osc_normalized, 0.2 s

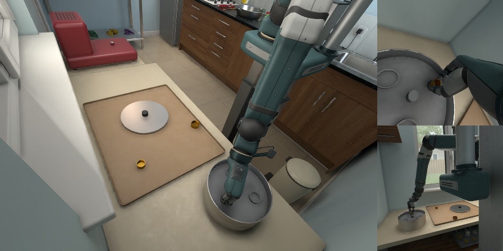R 527 358 91, 0 1 -100, 82 58 1, 9, tips 16 29 124, 15 63 125, 7 45 63. Base. Camera 815 434 626, -46 -53 -71, -83 54 14

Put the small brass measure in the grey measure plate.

[0.000, -0.003, -0.050, 0.000, 0.000, 0.000, 1.00, 0.000, 0.000, 0.000, 0.000, 0.000, 0.000, 0.000, 0.000, 0.000, 0.000, 0.000, 0.000]
